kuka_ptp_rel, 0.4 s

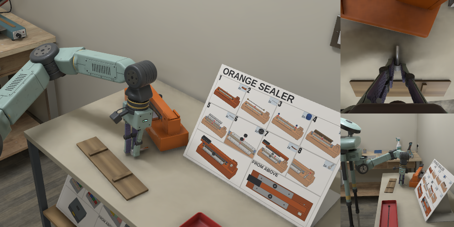R joints -26 105 77 107 66 100 106, 596 -223 864, -10 2 -99, -19 -98 0, 17. Torso joints 530. Base. Camera -86 -970 1630, 63 56 -53, 68 -73 3

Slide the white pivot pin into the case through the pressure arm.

PTP_REL {A1 1.14, A2 3.28, A3 -4.71, A4 -5.49, A5 -0.89, A6 4.47, A7 7.72}
GRIP(10.6)
